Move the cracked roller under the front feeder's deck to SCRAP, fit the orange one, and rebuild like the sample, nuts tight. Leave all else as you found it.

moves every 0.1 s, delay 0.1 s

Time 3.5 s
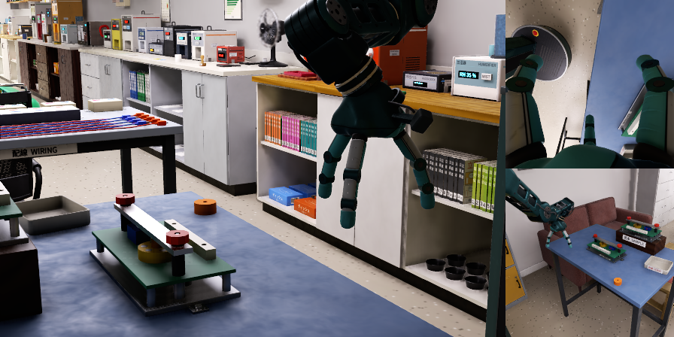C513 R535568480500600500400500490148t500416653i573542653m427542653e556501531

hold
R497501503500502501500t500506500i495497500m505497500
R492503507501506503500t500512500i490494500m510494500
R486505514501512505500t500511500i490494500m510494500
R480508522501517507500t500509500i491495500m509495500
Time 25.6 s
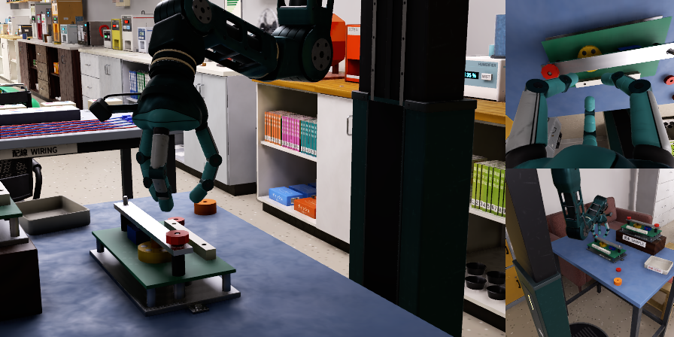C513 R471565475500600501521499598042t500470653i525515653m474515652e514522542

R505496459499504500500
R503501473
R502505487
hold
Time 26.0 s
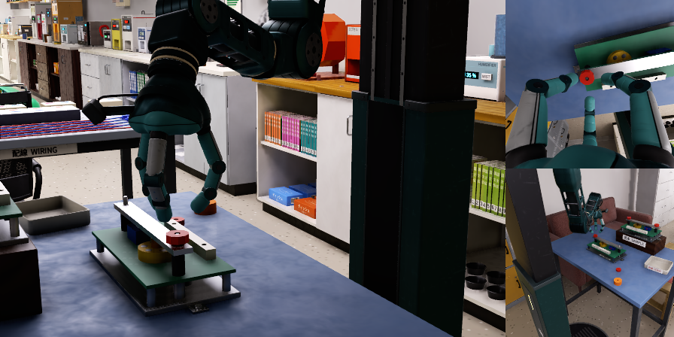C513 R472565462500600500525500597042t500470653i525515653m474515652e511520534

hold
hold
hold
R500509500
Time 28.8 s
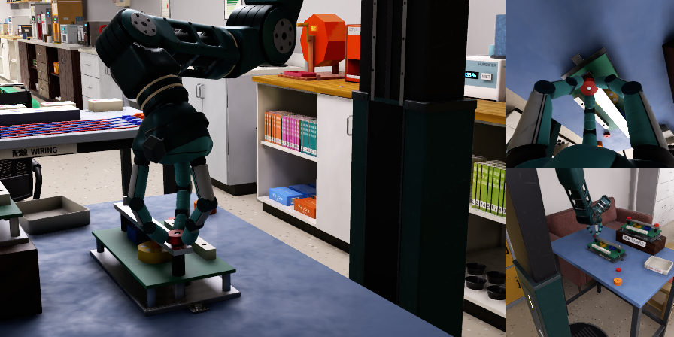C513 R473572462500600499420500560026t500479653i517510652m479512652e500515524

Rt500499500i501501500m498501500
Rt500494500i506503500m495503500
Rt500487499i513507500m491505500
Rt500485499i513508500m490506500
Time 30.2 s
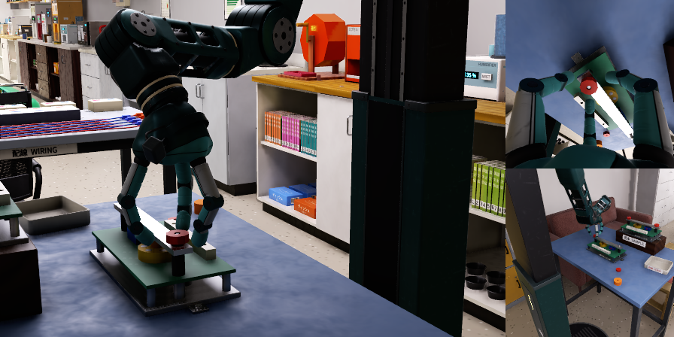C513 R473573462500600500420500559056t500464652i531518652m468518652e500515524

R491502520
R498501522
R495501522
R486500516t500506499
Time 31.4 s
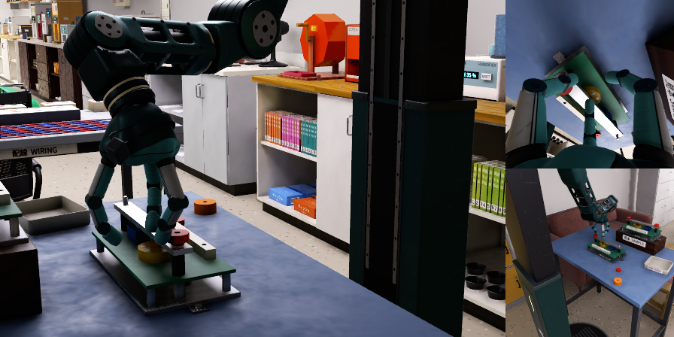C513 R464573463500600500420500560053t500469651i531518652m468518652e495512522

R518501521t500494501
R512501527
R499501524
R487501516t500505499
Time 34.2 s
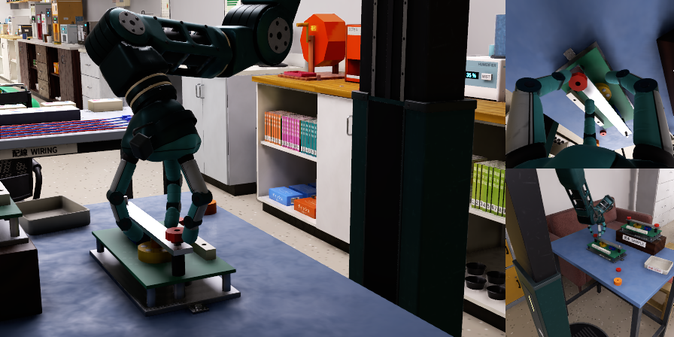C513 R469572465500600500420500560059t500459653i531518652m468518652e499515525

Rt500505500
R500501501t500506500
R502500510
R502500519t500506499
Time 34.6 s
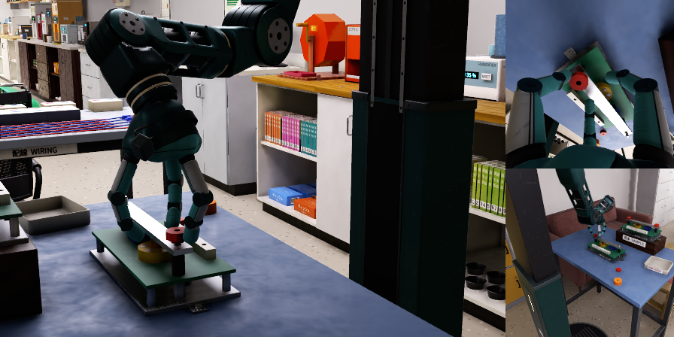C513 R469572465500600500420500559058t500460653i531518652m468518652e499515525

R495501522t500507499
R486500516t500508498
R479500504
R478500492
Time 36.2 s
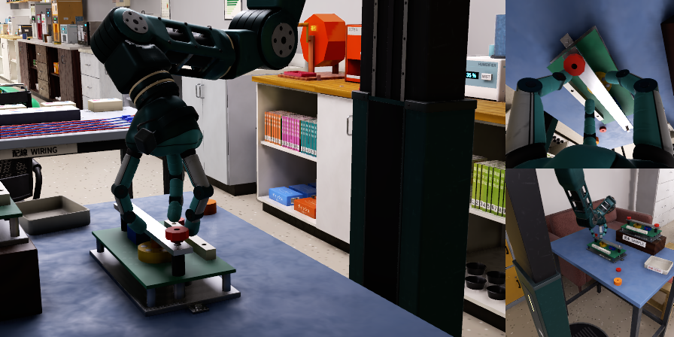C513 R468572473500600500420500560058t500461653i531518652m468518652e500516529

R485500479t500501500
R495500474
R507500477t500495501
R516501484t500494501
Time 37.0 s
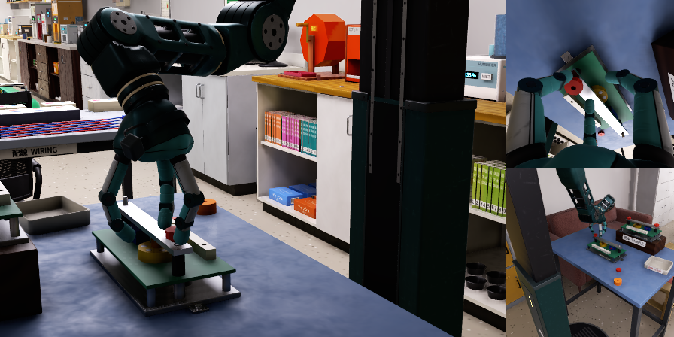C513 R469572464500600500420500560056t500461653i531518652m469518652e499514525

R512500493i496498500m504498500
Rt500503500i499500500m501499500
Rt500507499i496497499m505497499
Rt500504500i497498500m504498500
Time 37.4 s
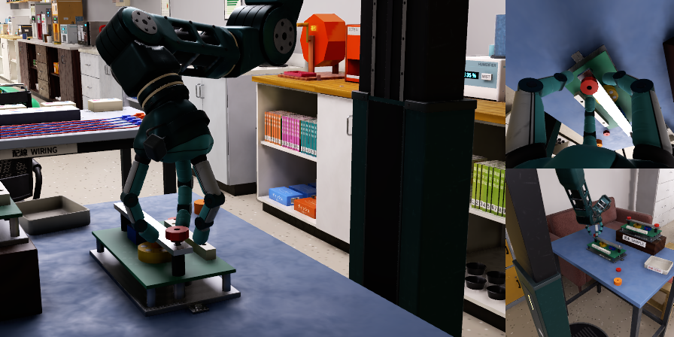C513 R473572462500600500420500560050t500463652i527516652m473516652e500515524

Rt500507500i492496500m508495500
Rt500511501i491495501m509495501
Rt500512500i491495500m509495500
Rt500511500i496498500m504497500
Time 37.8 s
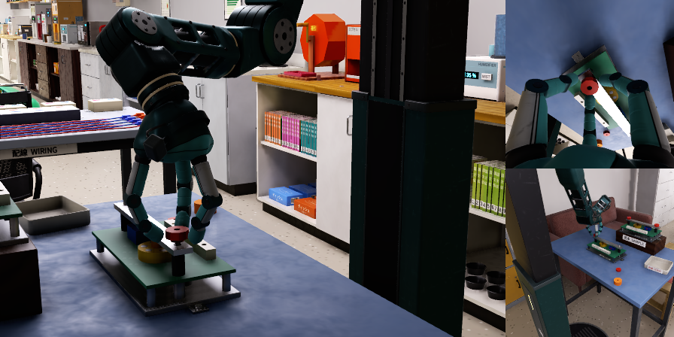C513 R473572463500600500420500560033t500473653i521512652m480512653e500515524

Rt500502499i498499499m502499499
R500501500t500505497i493496496m508496496
Rt500509495i487493493m513493493
Rt500511495i486492493m515492493
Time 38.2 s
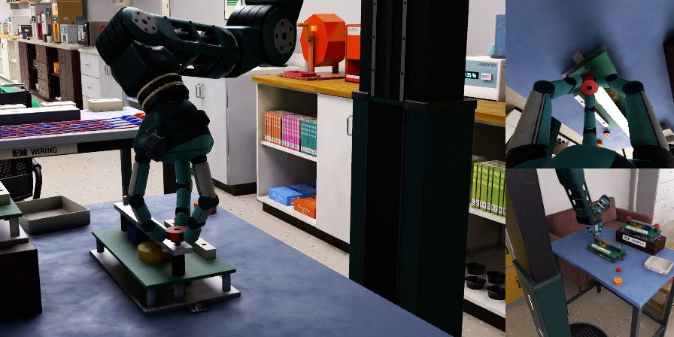C513 R473572462500600500420500559025t500478653i518510652m483510652e500515524

Rm514492493
hold
Rm513493493
Ri486492493
R500498500
R500488500
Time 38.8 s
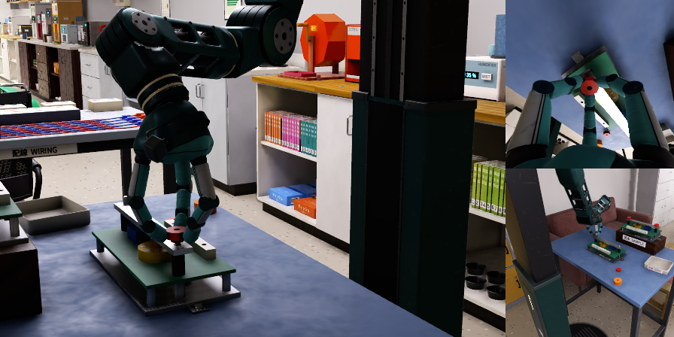C513 R473572462500600500420500559023t500479652i517510652m484509652e500515524

R500478501
R501474507500503500500
R503478515500506500500
R507491531500510500500
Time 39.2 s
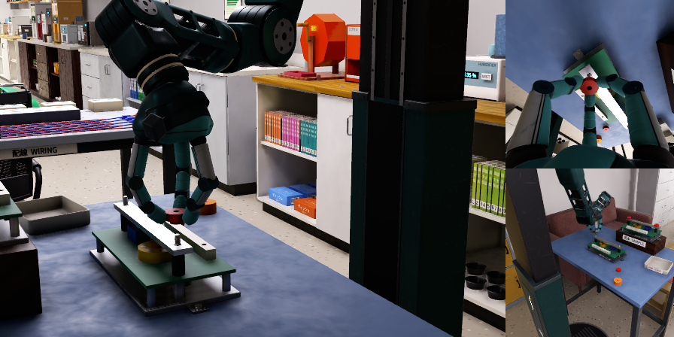C513 R473564464500600500421500562023t500479652i517510652m484509652e501516526

R510504544500513500500
R512516552500515500500
R512522553500515500500
R512527552501515500500
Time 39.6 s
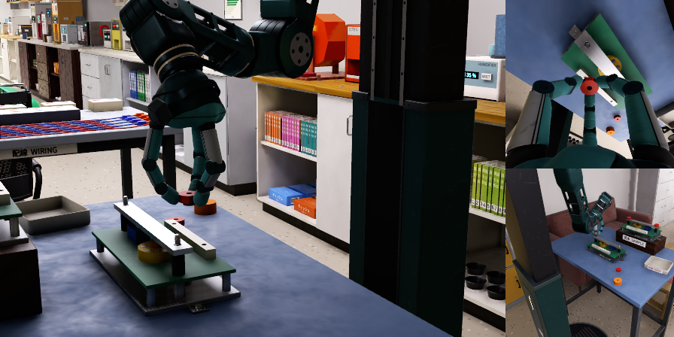C513 R477566482500600499434500575023t500479652i517510652m484509652e513522543

R511529549501515500500
R510532547501515500500
R510534545500515500500
R509535541500515501500
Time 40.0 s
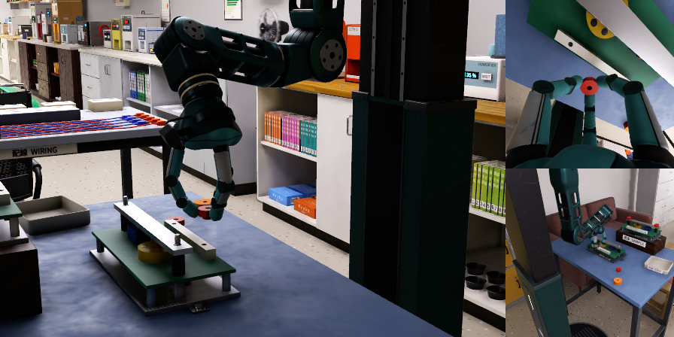C513 R481577500500600500449500586023t500479652i517510652m484509652e525523554

R508535534501513501500m513494493
R505528520501509500500m513494493
R502520509500505500500t500508497i489494495m510495495
R500510501t500503499i496498499m504498499
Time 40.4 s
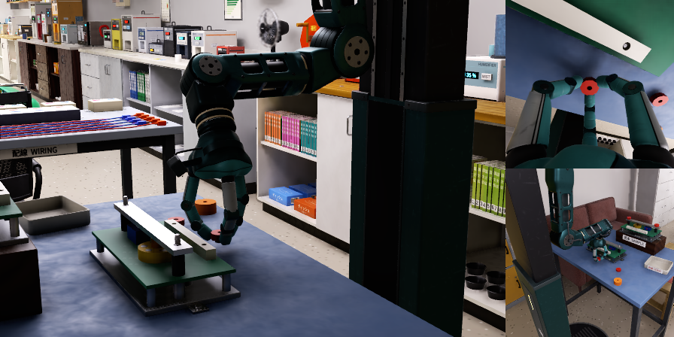C513 R484590513500600500465500594023t500479652i517510652m484509652e536522560

Rt500499500i501500500m499500500
Rt500499500i501501500
Rt500498500i502501500m499501500
Rt500498500m498501500
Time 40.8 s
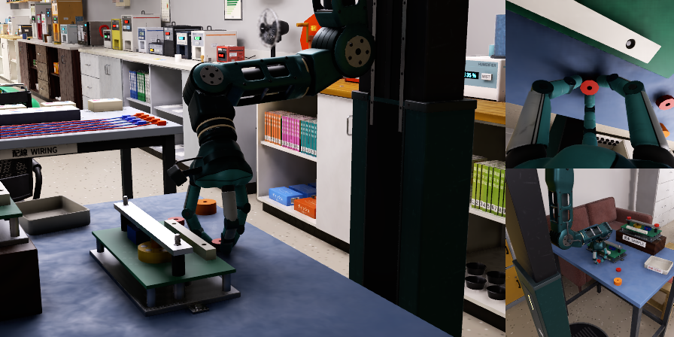C513 R484593514500600500467500594027t500477653i519511652m482510652e536522560

Rt500494500i505503500m494504500
Ri506503500m493504500
hold
hold
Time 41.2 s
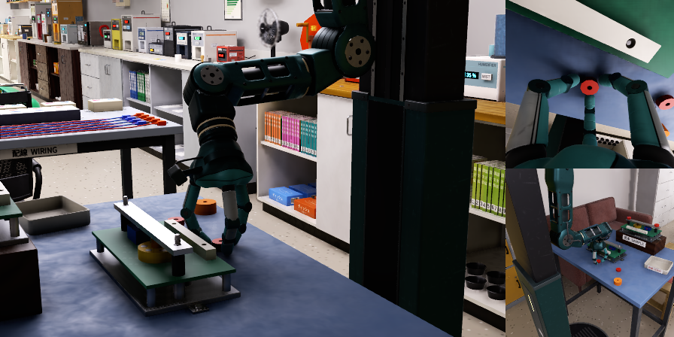C513 R484593514500600500467500594037t500472653i523513652m478513652e536522560

Rm498501500
hold
hold
R500488500500501500500
R498475498500502500500t500497500i502501500m498501500
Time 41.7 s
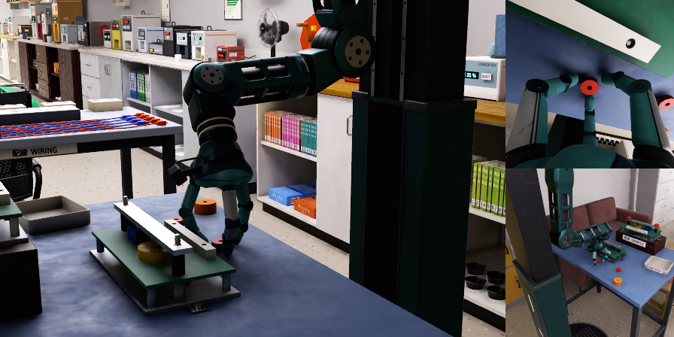C513 R484593514500600500467500594042t500471653i525515653m474515652e536522560

R491465490500506500500t500494500i505503500m495503500
R482463481500510500500t500495500
R473465471500513500500m497502500
R468471465501514500500
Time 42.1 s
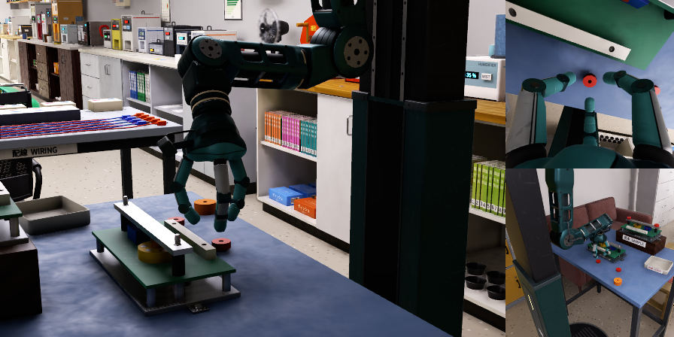C513 R481580510500600500474500597051t500466653i529517653m471517653e534523559

R465477461500513500500
R465481460500513500500
R467487463500512500500
R472492469500511500500
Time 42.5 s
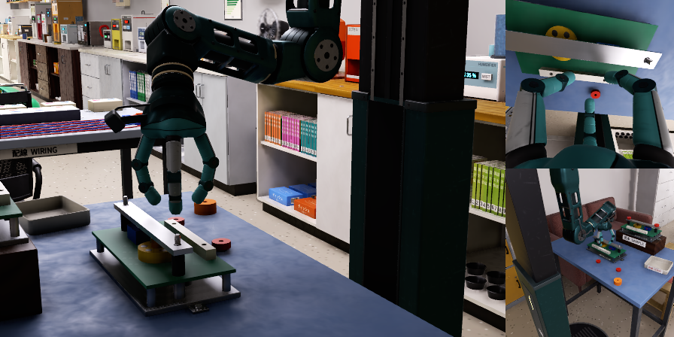C513 R467570495500600500493500600053t500465653i530518653m469518653e519523550

R482500480499507500500
R491504490
R497505498
R500502500500500501500
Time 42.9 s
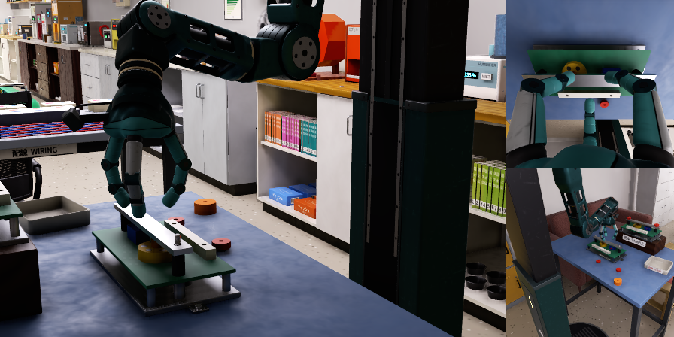C513 R459569485500600500504500600053t500465653i530518653m469518653e510522543

hold
R500500500
R500502501
R500509501
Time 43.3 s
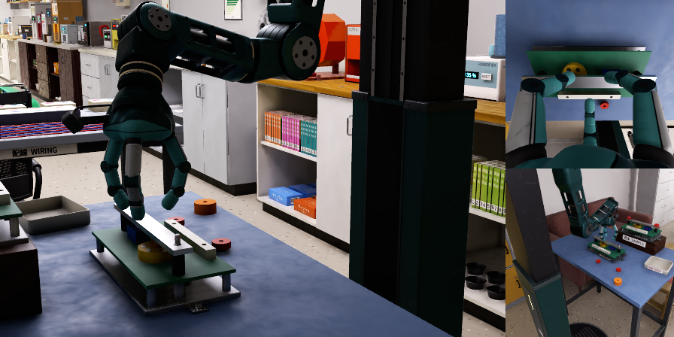C513 R459570485499600500504500600053t500465653i530518653m469518653e511522543

R500517501500501499500t500503500i497498500m503499500
R500519501t500509500i492496500m507496500
R500515500t500512500i489494500m511494500
R500508500t500506500i495497500m505497500
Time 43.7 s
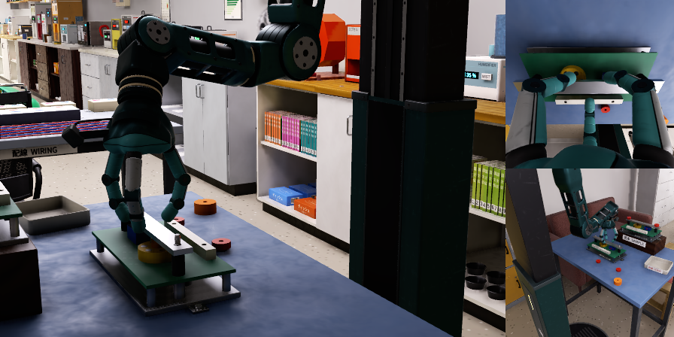C513 R459575486501600500505500600047t500468653i528516653m472516653e511522544

R500503500t500504499i494497498m506496498
R500501500t500507497i491495496m511494495
Rt500510495i487493493m515491493
Rt500509496i488493494
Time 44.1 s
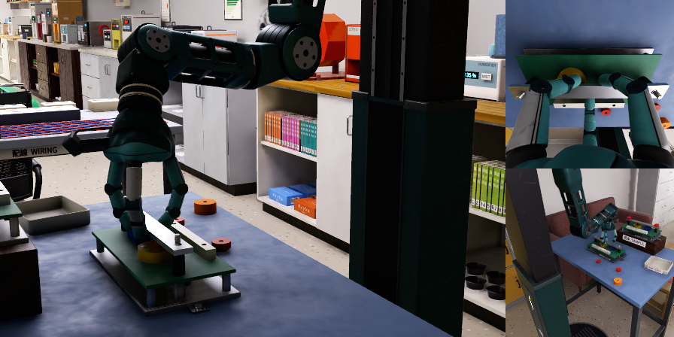C513 R459577486500600500505500600033t500476652i521512652m477513652e511522544

Rt500509497i489494495m516491493
R500498500m515491493
R500490500t500507498
R501480500i490495496
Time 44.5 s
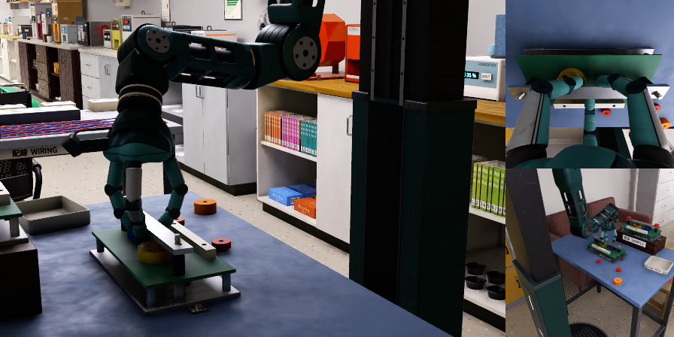C513 R459577486500600500504500600030t500478651i519511651m477513652e511522544

R501472501
R501471504500499500500t500507497i490496496
R504479515i491496497
R509490529500498500500i491497497
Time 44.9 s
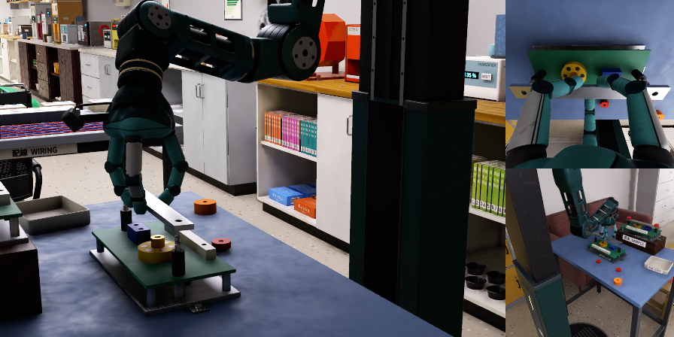C513 R459568486500600500504500600030t500479651i518511651m476514652e511522544

R513503541500497500500i490497497
R515512548500496500500i490497496m516490493
R516520551500496500500i490497496m516490493
R515524549500496500500i490497496m516490493
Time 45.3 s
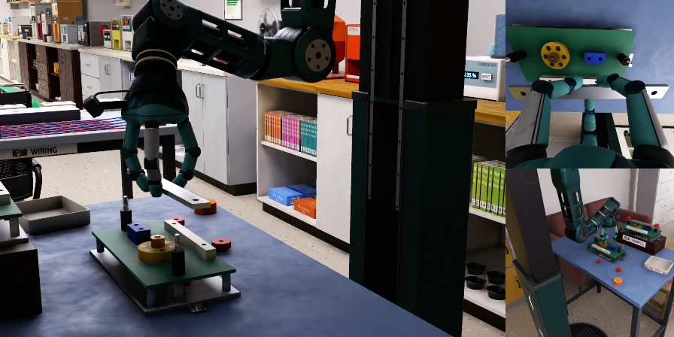C513 R464568504500600499500501600030t500479651i518511651m476514652e523523553

R515528546501497499500i490498496m516490493
R514532543501497499500i490498496m516490493
R511536536501496500500t499506497i490498496m516490493
R509536528t499506497i490498496
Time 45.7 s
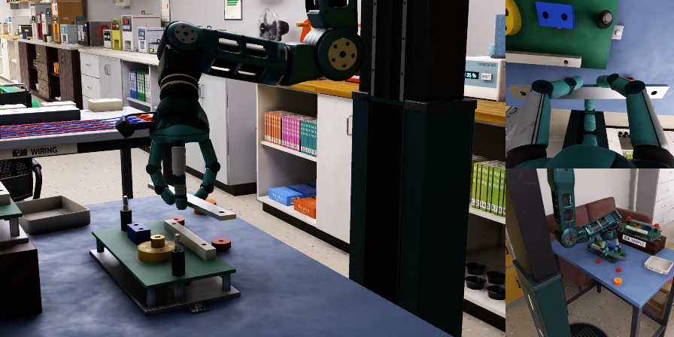C513 R469578520501600499495501600030t500479651i518511651m476514652e532523556

R505529516501498500500i490499497m516490493
R502519506t500505499i492499498m512492495
R499508501t500502499i497500499m504497498
Rt500499500i500500499m499500500
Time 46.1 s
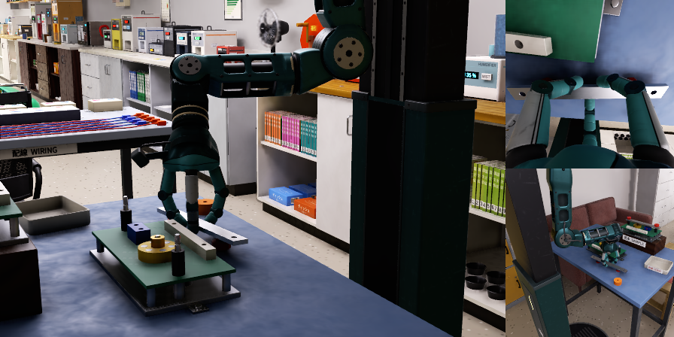C513 R472591528501600500492500600030t500479651i519511651m476514652e535523555

Ri501501500
Rt500498500i502501500m499501500
Rt500497500i502501500m499501500
Rt500493500i507504500m496502499
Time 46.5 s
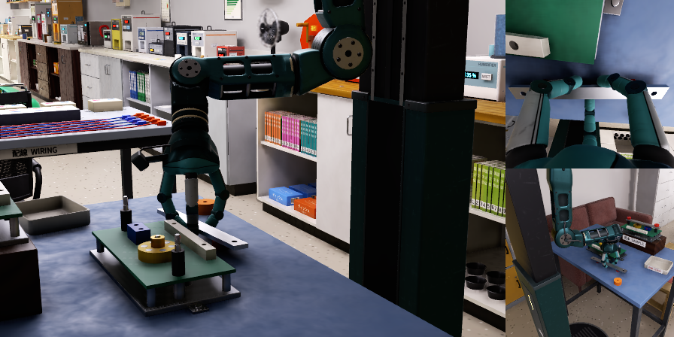C513 R472591528500600500492500600034t500477651i520512651m474515653e535523555

Rt500490501i509505501m494504500
Rm495503500
Rt500495501i505503501m499501500
hold
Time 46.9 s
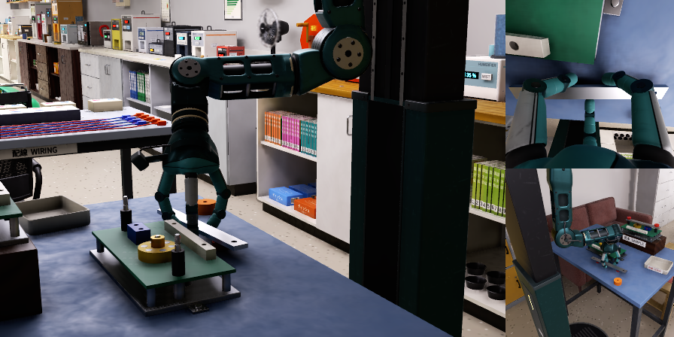C513 R472591528500600500492500600050t500468652i528516652m469518653e535523555

Rt500498500
hold
Rt500499500
hold
R500498500
R500488500
R499477499
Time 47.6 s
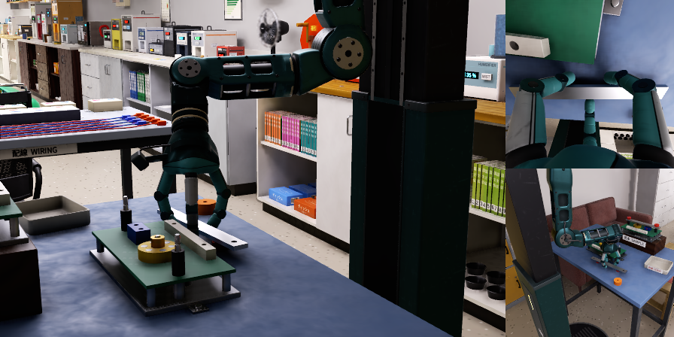C513 R472590528500600500492500600053t500465652i530517652m469518652e535523555

R496467497500503500500
R490462492500507500500t500502500i498499500m502499500
R478464484500510500500t500508500i493496500m507496500
R466471476500512500500t500509500m507496500
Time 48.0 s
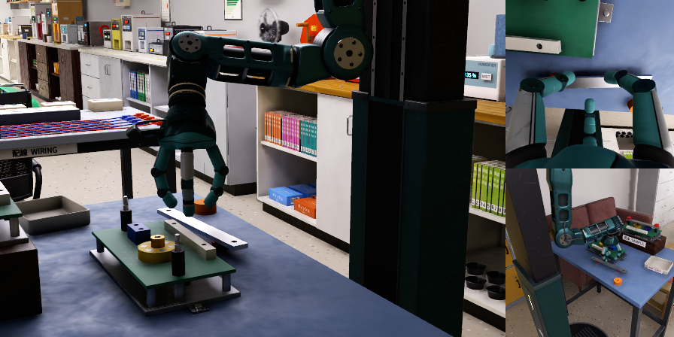C513 R470579527500600500497500600052t500465652i530517652m470517652e534523555

R459481470500513500500t500503499i495497498m505497498
R457488468500513500500t500501500i499499500m501499500
R464496474500511500500t500504500i497498500m504498500
R475502481499508500500t500503501i498499501m502499501
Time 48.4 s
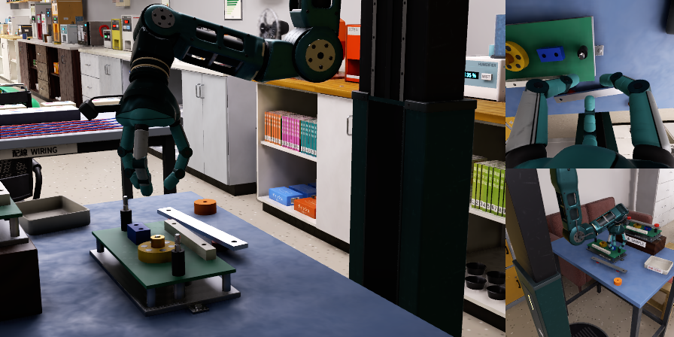C513 R455570516500600500514500599038t500472652i523513651m476514651e519523552

R487508490t500504500i497498500m503498500
R496510497500501501500t500503499i495497498m505497498
R500508501t500501500i499499500m501499500
Rt500503499i497498499m504498499
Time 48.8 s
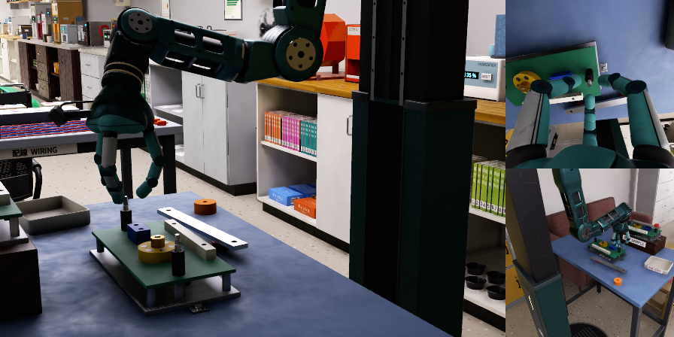C513 R448572510501600500521500598030t500476652i520512652m480512652e513523550

Rt500500501i501501501m499501501
hold
R500501500
R501509500
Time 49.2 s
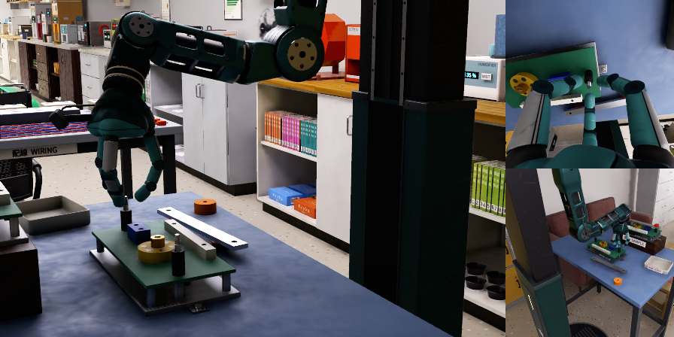C513 R448573510500600500521500598028t500477653i519511652m480511652e513523550

R501517499t500503500i498499501m502499501
R501519499t500506499i496498500m504498500
R500515499499500500500t500506500
R500509500t500505500i495497500m505497500
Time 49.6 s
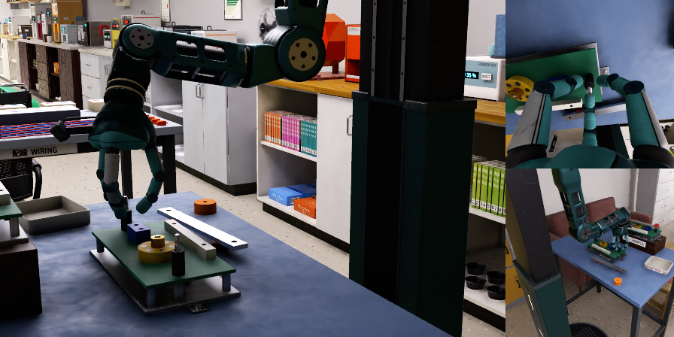C513 R448578510500600500521500598025t500480653i518511653m481511653e514523550

Rt500505500i496498500m504498500
Rt500505500i496498500m504498500
Rt500500499i495497500m505497500
Rt500499500i499500500
